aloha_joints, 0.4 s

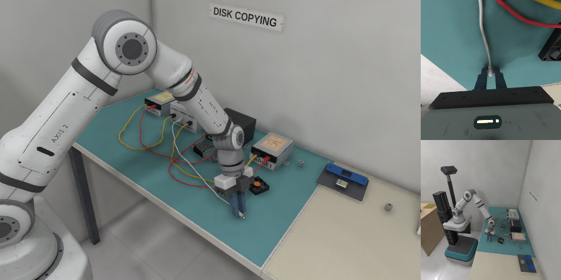R joints 16 37 105 -33 39 107, 558 -222 17, -4 -34 -94, 99 -12 0, 17. Torso joints 409. Base. Camera 44 -546 637, 63 56 -54, 70 -72 7
[0.278, 0.645, 1.838, -0.574, 0.683, 1.870, 0.15, 0.409, 0.000, 0.000, 0.000]

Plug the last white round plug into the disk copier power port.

[0.278, 0.646, 1.839, -0.574, 0.682, 1.871, 0.00, 0.409, 0.000, 0.000, 0.000]
